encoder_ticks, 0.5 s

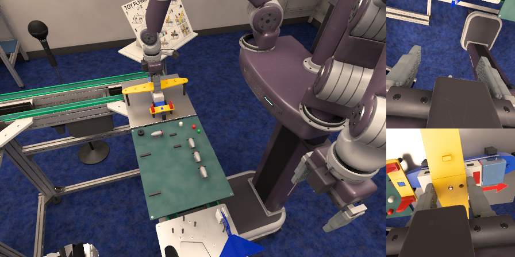R joints 17 39 25 95 0 22 -17, 429 -305 1029, -1 0 -100, 0 -100 0, 51. L joints 48 -3 20 120 0 44 -48, 252 399 1234, 0 0 -100, 0 -100 0, 94. Torso joints 907. Base. Camera 563 522 1685, -23 -62 -75, -95 32 3
2246,2491,2332,3128,2044,2295,1852,51,2591,2018,2270,3409,2048,2543,1505,94,907,0,0,2048

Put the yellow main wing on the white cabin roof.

2246,2508,2336,3117,2044,2284,1853,40,2590,2018,2270,3409,2048,2543,1506,94,907,0,0,2048
